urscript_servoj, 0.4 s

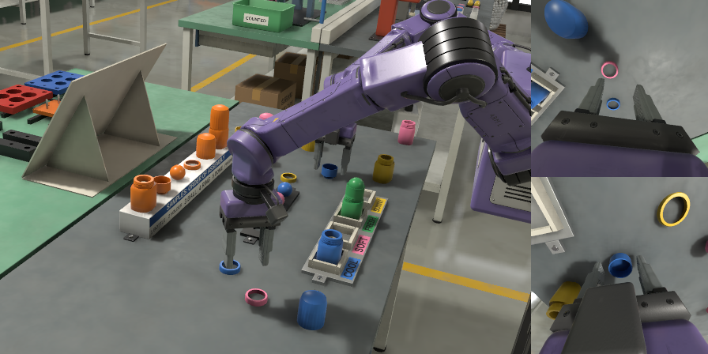R joints 112 40 51 108 -60 -73 -10, 471 -174 31, 0 0 -100, 100 1 0, 60. L joints 150 43 0 102 -32 -60 -27, 477 417 89, 0 0 -100, 80 60 0, 53. Torso joints 705. Base. Camera 176 1299 682, 27 -86 -42, -94 -34 9
servoj([1.9565, 0.7043, 0.8871, 1.8887, -1.0455, -1.2789, -0.1816]) # right
rq_move(92) # right
servoj([2.6189, 0.7425, -0.0047, 1.7772, -0.5594, -1.0501, -0.4771]) # left
rq_move(112) # left
set_torso([0.705])
set_base([0.000, 0.000, 0.0000])

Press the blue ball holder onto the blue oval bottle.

servoj([1.9388, 0.6977, 0.8795, 1.8819, -1.0689, -1.2552, -0.1849]) # right
servoj([2.6168, 0.7422, -0.0035, 1.7756, -0.5588, -1.0501, -0.4773]) # left
set_base([0.000, 0.000, -0.0002])
